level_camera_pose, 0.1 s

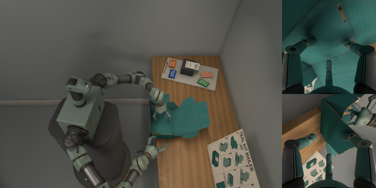R 120 1409 577, 53 44 73, 26 -90 35, 77, tips 0 -46 147, 41 24 147, -41 23 147. L 165 1481 816, 22 96 -16, 13 14 98, 82, tips 0 49 147, 43 -24 146, -42 -24 147. Base. Camera 2356, 0 82 57, 100 0 0
R530852394553544573526410535077t500500500i500500500m500500500 L541870454522596484513514598082t500500500i500500500m500500500 B500500500

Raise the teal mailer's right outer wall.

R533847399535552578521415548077i498499501 L541872454522596484513514598090t500501500i509494501m499500500
